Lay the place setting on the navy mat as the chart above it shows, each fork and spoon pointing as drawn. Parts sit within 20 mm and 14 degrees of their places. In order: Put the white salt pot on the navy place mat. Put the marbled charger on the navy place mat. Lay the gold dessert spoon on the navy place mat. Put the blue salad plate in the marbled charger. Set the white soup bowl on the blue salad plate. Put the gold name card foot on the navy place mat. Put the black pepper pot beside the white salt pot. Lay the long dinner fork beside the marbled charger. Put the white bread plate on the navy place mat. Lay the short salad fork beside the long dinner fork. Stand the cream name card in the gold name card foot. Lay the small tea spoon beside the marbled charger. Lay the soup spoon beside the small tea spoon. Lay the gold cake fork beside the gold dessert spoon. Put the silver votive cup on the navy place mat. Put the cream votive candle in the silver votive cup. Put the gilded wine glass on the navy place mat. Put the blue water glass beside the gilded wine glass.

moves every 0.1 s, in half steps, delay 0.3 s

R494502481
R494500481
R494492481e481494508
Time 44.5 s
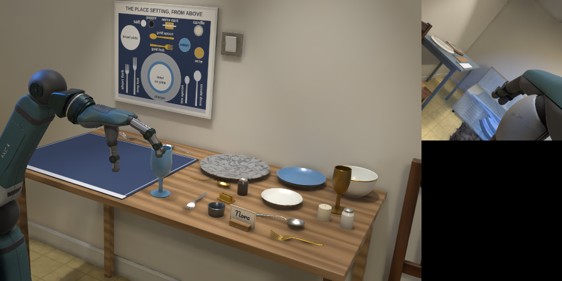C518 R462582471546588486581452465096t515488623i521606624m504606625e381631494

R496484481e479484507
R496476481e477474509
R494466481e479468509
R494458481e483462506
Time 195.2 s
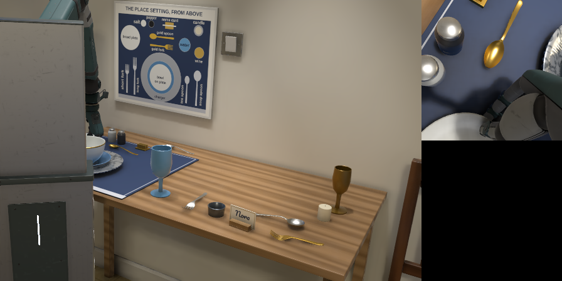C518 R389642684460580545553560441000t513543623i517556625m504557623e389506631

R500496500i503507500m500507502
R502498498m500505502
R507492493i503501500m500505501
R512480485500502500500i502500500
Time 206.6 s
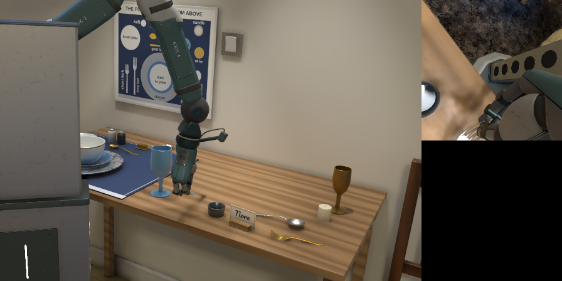C518 R488630547510585551460550424000t515539624i521551624m504552625e452493531

R509430586506462499500
R506454608506452499500
R499478619506448501500
R492494620506446501500
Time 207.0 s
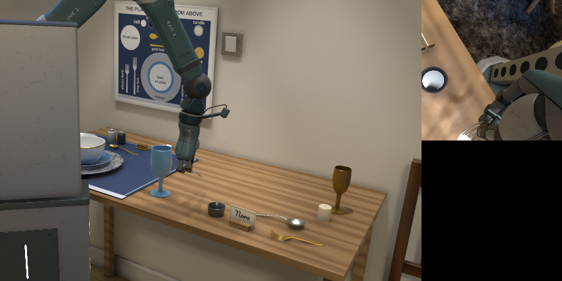C518 R489614555503585553471552420000t515539624i521551624m504552624e443485532

R482500621508442501500
R472502619508442501500
R464504618508442501500
R457504615508442501500
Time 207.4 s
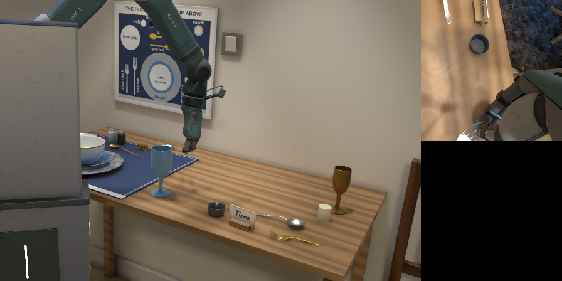C518 R487609582481583553504554416000t515539624i521551624m504552624e440485543

R449502612508442501500
R441504609508442501500
R434504606508442501500
R426502601508442501500
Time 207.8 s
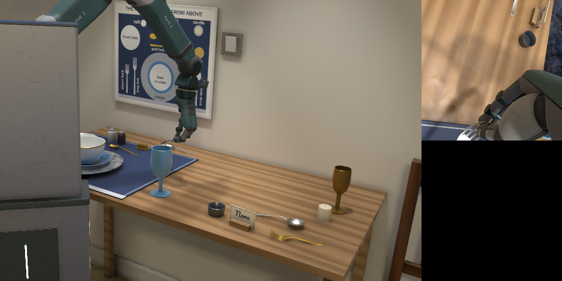C518 R478609607459581542539557428000t515539624i521551624m504552624e437489555

R421502595506444503500
R416504590506444503500
R408504585506444503500
R403502580506444501500
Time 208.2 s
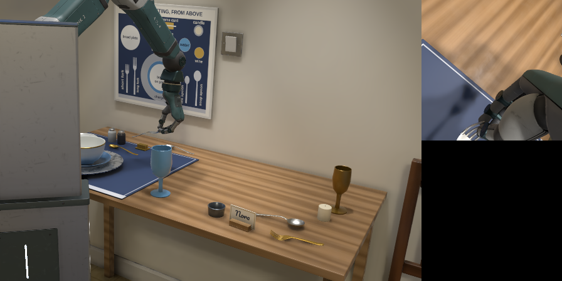C518 R462609630444579524565560454000t515539624i521551624m504552624e430493567

R400502574506444501500
R394502569506446503500
R389502560506446503500
R388502554506448503500
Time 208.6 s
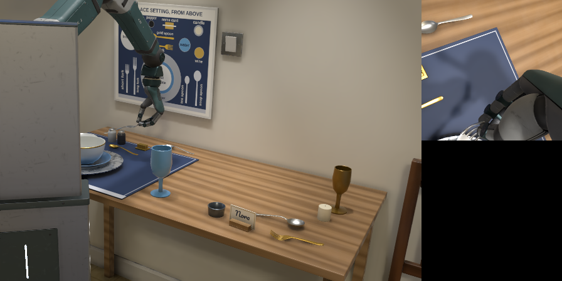C518 R438609650438578497578562491000t515539624i521551624m504552624e419498579

R385502547504448503500
R382502541504450503500
R378502534504452503500
R376502526504452503500
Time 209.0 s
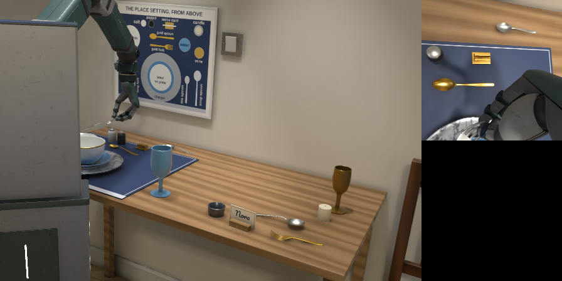C518 R414609661443578475575562524000t515539624i521551624m504552624e407502587

R376504520504454503500
R375510514504454503500
R378522506504456503500
R383538499504460501500t503518493m500496498
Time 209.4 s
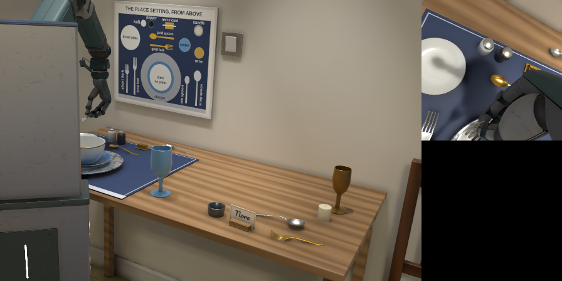C518 R390610667453578459562562548000t515539624i521551624m504552624e397505590

R402562495504464501500
R426580492502472500500
R459576493502484500500
R485556494
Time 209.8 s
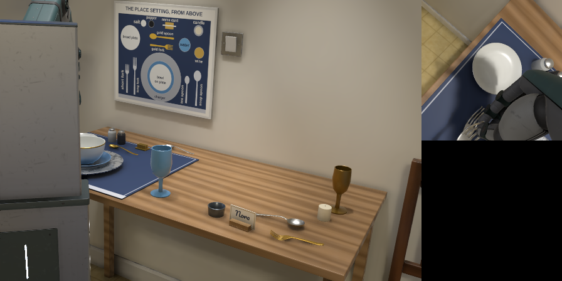C518 R364616668468579448543561567000t516539624i521551624m504552624e384511593

R501530496
R503510496
hold
hold
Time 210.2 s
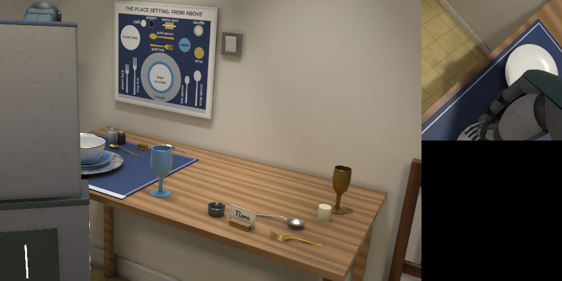C518 R356630668474579445535561571000t516539624i521551624m504552624e377521597

hold
hold
R503500494
R503498490
R503498490
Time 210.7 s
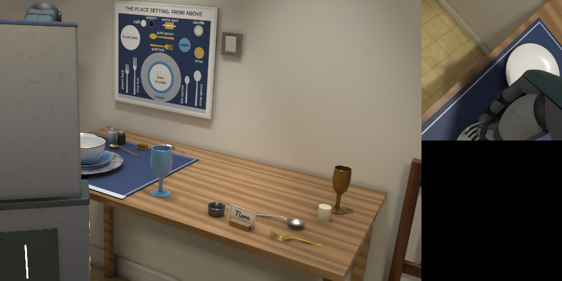C518 R356631668473580446536561571000t516539624i521551624m504552624e377521597

R501498492
hold
hold
R501518496500496500500
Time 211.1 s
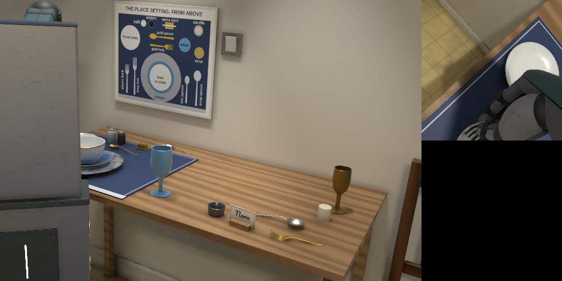C518 R357631667473580446536561571000t516539624i521551624m504552624e377520597

R501536494498492500500
R499546494500492500500
R499544496502494500500
R501534494
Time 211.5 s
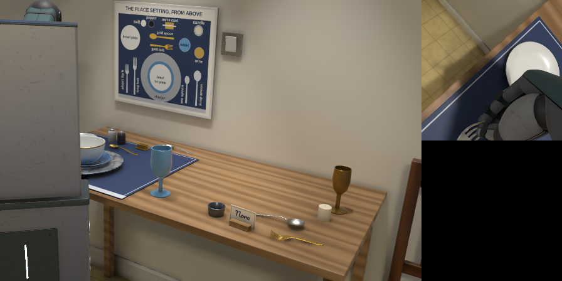C518 R357633667475579445534561572000t516539624i521551624m504552624e377523598

R501522496
R501510496
hold
hold
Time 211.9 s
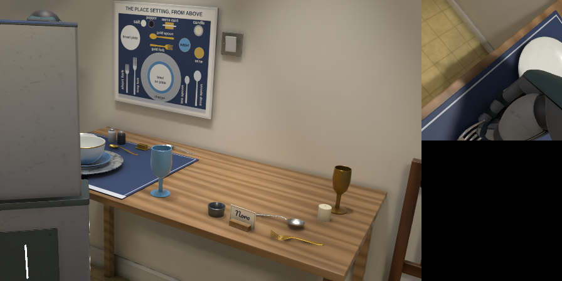C518 R357641666477579444532561573000t516540624i521552624m504552625e377528599

Rt501509497i499495498m500498499
R501498496t500499500i500499500m500499500
R501496496t500498500i500502500m500502500
R501494496t500496500i500504500m500504500
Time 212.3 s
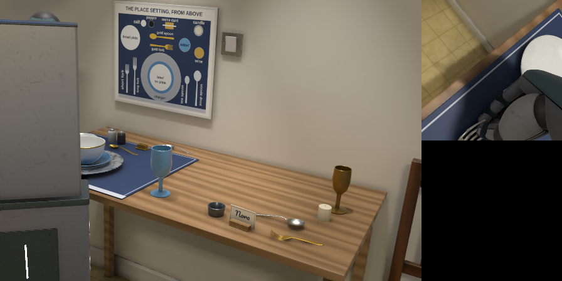C518 R357642666477579444532561573000t516540624i521552625m504552625e377529599

R503494496t500491500i500510500m500511500
R503494496i500510500
R504488503t500495500
R507476507
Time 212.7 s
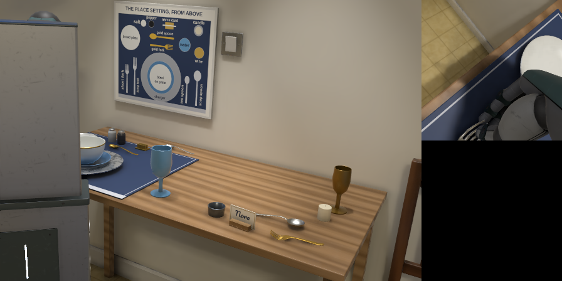C518 R356641666477579444532561573002t515537624i521554625m504555625e377528599

R507448505500502500500
R512420498
R540404485504502501500
R573404469506502501500
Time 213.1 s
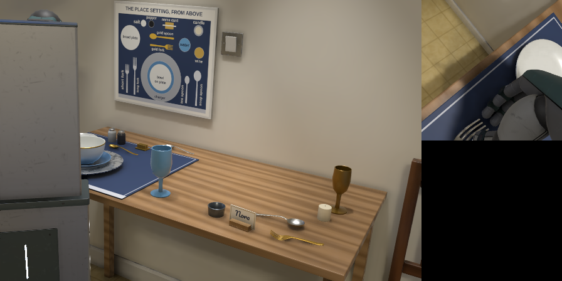C518 R357638668476580444532561573019t515530624i521564625m504564625e377527599

R599426456508502501500
R616452449510504501500
R625476442510504499500
R627490436512504500500
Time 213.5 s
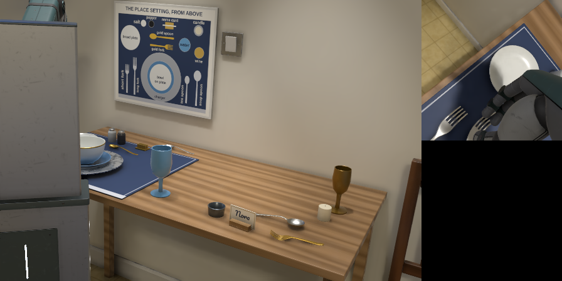C518 R368617665475581448533558575020t515530624i521564625m504564625e385505590

R626498432514502498500
R624500430515500496500
R624500428515500494500
R627500424515500492500
